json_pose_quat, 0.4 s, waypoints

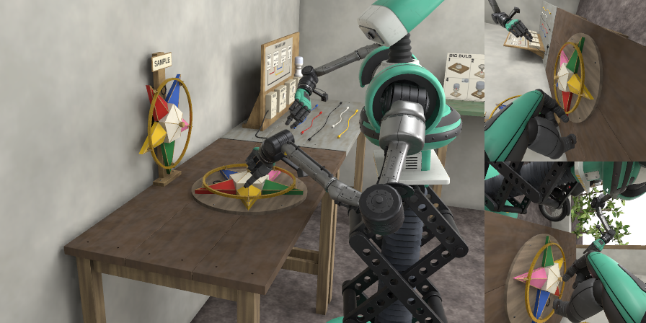R 358 -373 196, 59 28 -76, -43 90 0, 19, tips 15 23 125, 15 71 126, 6 43 74, -10 41 66, -21 39 60. L 437 124 147, 62 -8 -78, 13 99 0, 11, tips 15 -28 124, 15 -66 125, 6 -43 74, -10 -40 66, -22 -39 59. Base. Camera 215 1582 720, 16 -93 -33, -99 -17 0
{"right": {"position": [0.358, -0.373, 0.196], "rotation": [0.339, -0.208, 0.914, 0.077], "gripper": 0.019, "thumb": [0.015, 0.023, 0.125], "index": [0.015, 0.071, 0.126], "middle": [0.006, 0.043, 0.074], "ring": [-0.010, 0.041, 0.066], "little": [-0.021, 0.039, 0.060]}, "left": {"position": [0.437, 0.124, 0.147], "rotation": [0.331, 0.062, 0.941, -0.019], "gripper": 0.011, "thumb": [0.015, -0.028, 0.124], "index": [0.015, -0.066, 0.125], "middle": [0.006, -0.043, 0.074], "ring": [-0.010, -0.040, 0.066], "little": [-0.022, -0.039, 0.059]}, "base": [0.000, 0.000, 0.000]}

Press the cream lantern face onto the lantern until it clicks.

{"right": {"position": [0.357, -0.374, 0.196], "rotation": [0.338, -0.206, 0.915, 0.079], "gripper": 0.020, "index": [0.016, 0.071, 0.125], "little": [-0.021, 0.039, 0.059]}, "left": {"position": [0.438, 0.124, 0.146], "middle": [0.006, -0.044, 0.074], "ring": [-0.010, -0.041, 0.065], "little": [-0.021, -0.039, 0.059]}}
